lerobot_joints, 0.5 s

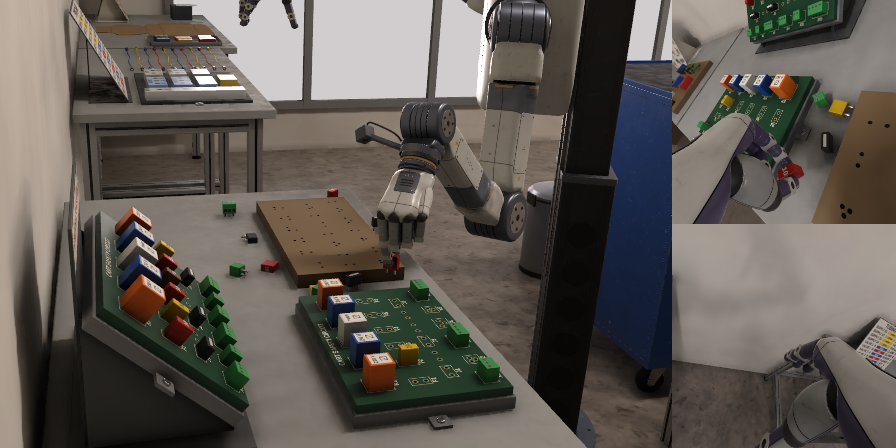R joints 114 27 -97 92 -102 78 -112, 614 -64 327, 0 0 -100, 100 0 0, 96, tips 15 -12 123, 21 106 124, 4 106 125, -13 107 122, -28 104 102. L joints 0 9 61 127 -7 -99 15, 247 598 56, 0 0 -100, -21 -98 0, 1, tips 15 -35 124, 16 -57 125, 7 -44 67, -10 -40 60, -21 -40 54. Torso joints 726. Base. Camera 149 1815 554, 14 -93 -35, -99 -17 4
{"right_j1.pos": 113.9, "right_j2.pos": 26.7, "right_j3.pos": -97.0, "right_j4.pos": 92.2, "right_j5.pos": -102.4, "right_j6.pos": 77.8, "right_j7.pos": -112.3, "right_grip.pos": 100, "right_thumb_x.pos": 14.9, "right_thumb_y.pos": -12.0, "right_thumb_z.pos": 123.1, "right_index_x.pos": 21.1, "right_index_y.pos": 105.6, "right_index_z.pos": 124.2, "right_middle_x.pos": 3.9, "right_middle_y.pos": 106.3, "right_middle_z.pos": 125.3, "right_ring_x.pos": -12.5, "right_ring_y.pos": 106.7, "right_ring_z.pos": 121.6, "right_little_x.pos": -28.1, "right_little_y.pos": 104.4, "right_little_z.pos": 102.2, "left_j1.pos": 0.0, "left_j2.pos": 9.1, "left_j3.pos": 60.7, "left_j4.pos": 126.9, "left_j5.pos": -6.7, "left_j6.pos": -99.3, "left_j7.pos": 15.1, "left_grip.pos": 1, "left_thumb_x.pos": 15.2, "left_thumb_y.pos": -34.7, "left_thumb_z.pos": 123.9, "left_index_x.pos": 16.3, "left_index_y.pos": -57.4, "left_index_z.pos": 125.1, "left_middle_x.pos": 6.6, "left_middle_y.pos": -44.1, "left_middle_z.pos": 67.3, "left_ring_x.pos": -9.9, "left_ring_y.pos": -39.9, "left_ring_z.pos": 59.8, "left_little_x.pos": -21.4, "left_little_y.pos": -39.7, "left_little_z.pos": 54.1, "t1.pos": 726.4, "forward.pos": 0.0, "left.pos": 0.0, "turn_left.pos": 0.0}

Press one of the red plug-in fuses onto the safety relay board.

{"right_j1.pos": 113.9, "right_j2.pos": 26.7, "right_j3.pos": -97.0, "right_j4.pos": 92.3, "right_j5.pos": -102.4, "right_j6.pos": 77.8, "right_j7.pos": -112.3, "right_grip.pos": 100, "right_thumb_x.pos": 14.9, "right_thumb_y.pos": -12.0, "right_thumb_z.pos": 123.1, "right_index_x.pos": 21.1, "right_index_y.pos": 105.6, "right_index_z.pos": 124.2, "right_middle_x.pos": 3.9, "right_middle_y.pos": 106.3, "right_middle_z.pos": 125.3, "right_ring_x.pos": -12.6, "right_ring_y.pos": 106.7, "right_ring_z.pos": 121.6, "right_little_x.pos": -28.1, "right_little_y.pos": 104.3, "right_little_z.pos": 102.2, "left_j1.pos": 9.1, "left_j2.pos": 25.8, "left_j3.pos": 64.4, "left_j4.pos": 107.2, "left_j5.pos": -15.3, "left_j6.pos": -101.0, "left_j7.pos": 22.4, "left_grip.pos": 0, "left_thumb_x.pos": 17.1, "left_thumb_y.pos": -48.6, "left_thumb_z.pos": 119.3, "left_index_x.pos": 18.2, "left_index_y.pos": -45.1, "left_index_z.pos": 120.8, "left_middle_x.pos": 6.6, "left_middle_y.pos": -44.1, "left_middle_z.pos": 62.9, "left_ring_x.pos": -9.9, "left_ring_y.pos": -41.0, "left_ring_z.pos": 57.0, "left_little_x.pos": -21.5, "left_little_y.pos": -41.1, "left_little_z.pos": 51.1, "t1.pos": 726.3, "forward.pos": -0.1, "left.pos": 0.1, "turn_left.pos": 0.0}
